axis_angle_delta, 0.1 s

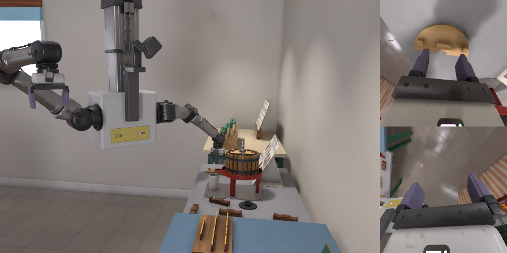R 381 -441 616, 0 0 -100, 0 -100 0, 94. L -179 798 85, 0 0 -100, 87 50 0, 58. Base. Camera 1588 -718 749, -80 57 -18, 58 81 2

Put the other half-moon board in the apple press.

right position: 0.0 0.0 0.0
left position: -0.3 0.6 -1.9
base: 0.0 0.0 0.0
